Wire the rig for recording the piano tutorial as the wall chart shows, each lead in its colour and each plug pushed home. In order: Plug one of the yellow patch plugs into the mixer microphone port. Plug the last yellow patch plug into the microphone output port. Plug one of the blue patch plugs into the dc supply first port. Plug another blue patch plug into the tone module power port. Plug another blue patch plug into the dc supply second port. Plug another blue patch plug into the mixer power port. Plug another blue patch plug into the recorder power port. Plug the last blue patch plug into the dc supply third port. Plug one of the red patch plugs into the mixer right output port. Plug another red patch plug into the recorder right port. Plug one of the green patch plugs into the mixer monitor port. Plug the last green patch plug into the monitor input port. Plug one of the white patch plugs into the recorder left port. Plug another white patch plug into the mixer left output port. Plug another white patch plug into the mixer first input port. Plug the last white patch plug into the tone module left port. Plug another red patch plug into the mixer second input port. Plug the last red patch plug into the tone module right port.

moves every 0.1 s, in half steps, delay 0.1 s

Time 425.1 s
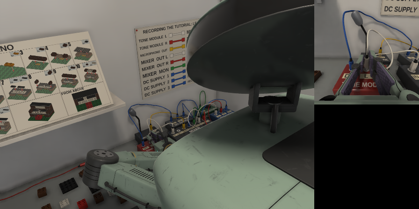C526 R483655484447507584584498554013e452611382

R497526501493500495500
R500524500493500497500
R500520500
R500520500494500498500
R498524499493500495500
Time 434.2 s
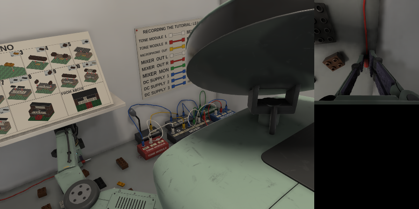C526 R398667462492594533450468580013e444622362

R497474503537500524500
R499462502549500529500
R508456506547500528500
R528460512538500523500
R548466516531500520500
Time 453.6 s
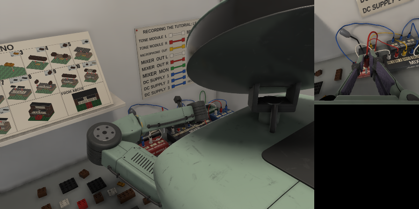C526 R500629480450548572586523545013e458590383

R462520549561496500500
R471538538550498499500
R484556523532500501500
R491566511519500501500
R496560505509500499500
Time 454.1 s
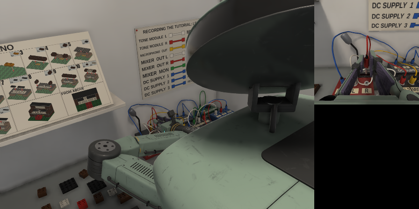C526 R493638490448513584585501553013e454605386

R497546501e501524507
R500530500
R501516498
hold
R500502500
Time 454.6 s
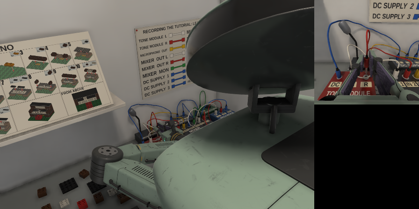C526 R492646490447511584585499553013e455612388

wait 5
R497506503504498500500
R494512504506498500500
R497516503
R500514500503500499500
R505510493
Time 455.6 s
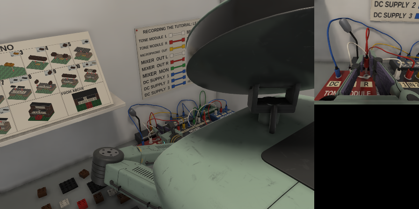C526 R492649491447509584584498554013e455614388

R508504486
R508500482
R509500480
R510500481
R510500481
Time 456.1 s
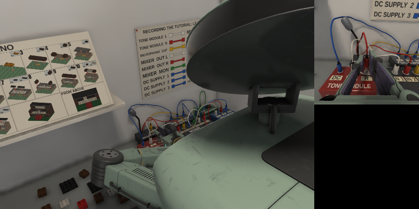C526 R494650487447508584584497553013e455615388

R510500481
R510500482
R510500482
R510500481
R507498483
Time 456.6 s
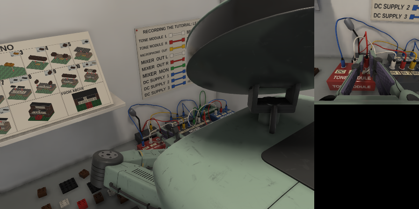C526 R496650482447508584584497553013e454616388

R505494489
R500486500
R496480509
R490484519
R487494527
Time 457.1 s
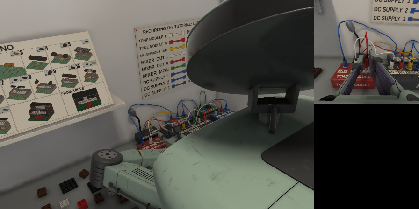C526 R497647480447508584584497554013e454615387

R484500532
R485502531
R485500526e503492503
R488500523
R495500513
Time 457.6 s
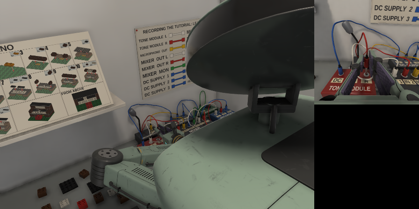C526 R493647488447508584584497554013e455614388

R498500504
hold
hold
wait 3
R500504500
R499508502
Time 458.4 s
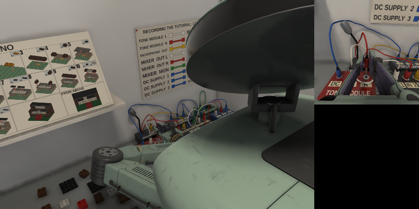C526 R492646490447508584584497554013e455613388

R499510502
R502512501498500499500
R502512501
R500512500
R500510500
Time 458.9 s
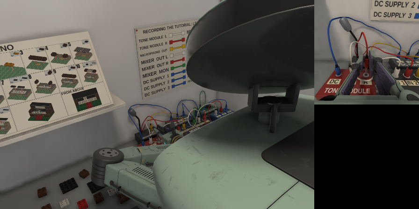C526 R492649490447509584584497554013e455615389

R500510500
R500510500
R500510500
R500510500
R500510500
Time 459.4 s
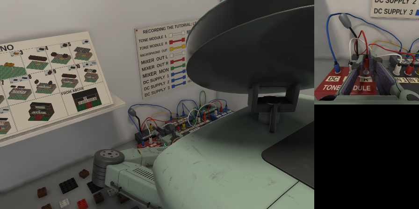C526 R492652490447509584584497554013e455616389

R500512500
R500514500
R500516500
R499516502
R500514500
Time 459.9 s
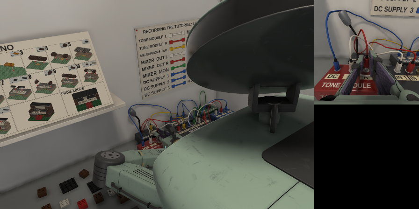C526 R492654490447509584584498554013e455618389

R499516502
R499520502
R499524502494500498500
R499526502
R499524502495500496500
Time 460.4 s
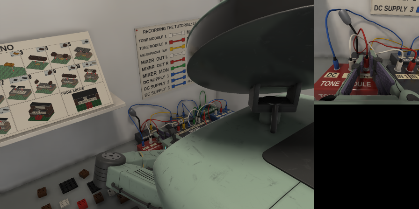C526 R492656490447508584584498554013e456619390

R500520500495502496500
R500520500495502496500
R499524502493500495500
R499526502
R499504502500500500500
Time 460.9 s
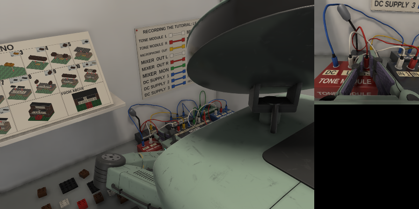C526 R492657490447510584584497554013e455620390

R500504500496500498500
hold
hold
hold
hold
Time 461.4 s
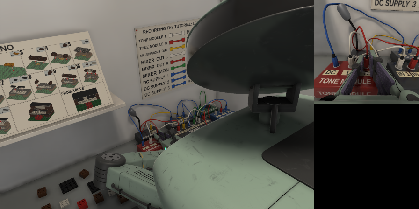C526 R492657490447511584584497554013e455620390

R500502500496502498500
R501498498496500498510
R501498498498500499507
hold
hold
hold
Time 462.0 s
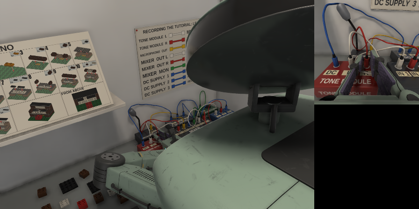C526 R492657490447512584584498554020e455619389

R503498497
R507494490
R513486479
R516478472
R524460464
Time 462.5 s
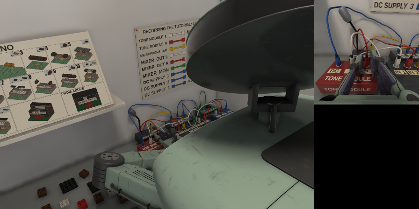C526 R494655487447512584584498553020e455619389

R526442459
R528426453
R529418451500500500540
R529424456
R527438461
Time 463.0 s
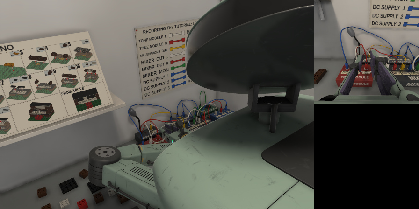C526 R501638475448512584585498553020e454611386

R519460471
R514476478
hold
R503498497
R500500500
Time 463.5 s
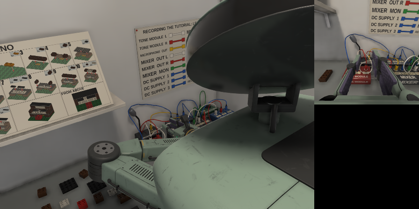C526 R505630469447512584585498553035e454607386

hold
hold
hold
hold
hold
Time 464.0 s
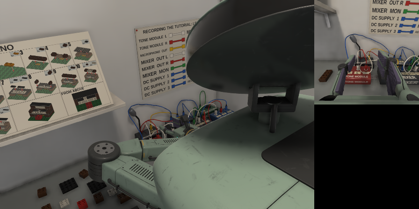C526 R505630469447512584585498553060e454607386

hold
hold
hold
hold
hold
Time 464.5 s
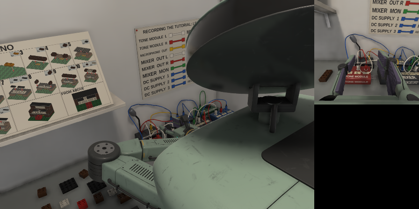C526 R505630469447512584585498553060e454607386

done
